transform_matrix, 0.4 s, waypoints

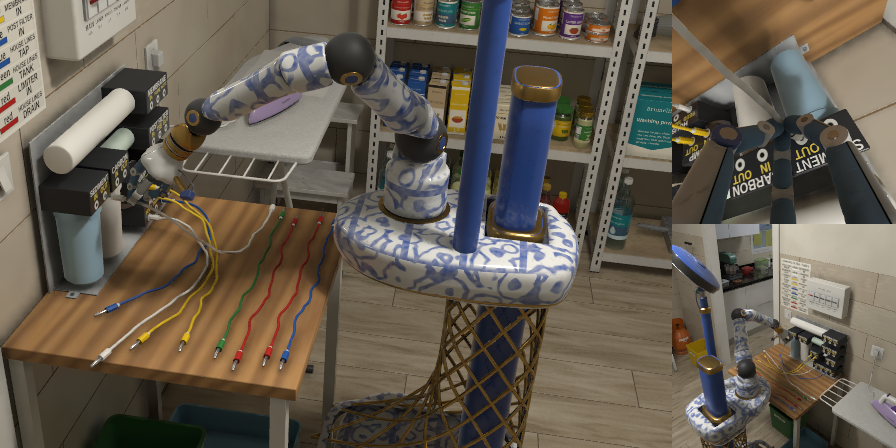R 633 197 219, 62 1 -79, 67 51 53, 0, tips 0 -9 145, 9 3 147, -5 1 147. Base. Camera -39 1747 1075, 14 -87 -48, -98 -18 4
matrix: -0.405 0.673 0.618 0.633 0.859 0.512 0.006 0.197 -0.312 0.534 -0.786 0.219; gripper: 0.000; thumb: 0.000 -0.009 0.145; index: 0.009 0.003 0.147; middle: -0.005 0.001 0.147
base: 0.000 0.000 0.000

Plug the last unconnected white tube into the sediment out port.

matrix: -0.405 0.675 0.617 0.650 0.859 0.511 0.005 0.196 -0.312 0.532 -0.787 0.220; gripper: 0.032; thumb: 0.000 0.012 0.131; index: -0.024 -0.014 0.120; middle: 0.026 -0.016 0.118
